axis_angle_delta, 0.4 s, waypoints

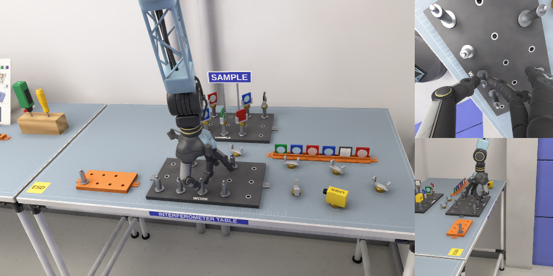R 598 -396 60, 4 -4 -100, 71 -70 6, 11, tips 0 -20 175, 30 95 176, 0 15 178, -30 100 174. Base. Camera -279 -472 737, 85 4 -52, -1 -100 -10

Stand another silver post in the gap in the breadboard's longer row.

position: 0.0 0.0 -0.1; rotation: -0.51 -0.54 -0.67 0.8; gripper: 1.4; thumb: 0.0 -0.2 0.0; index: 0.0 0.0 0.0; middle: 0.0 0.2 0.0; ring: 0.0 0.0 0.0
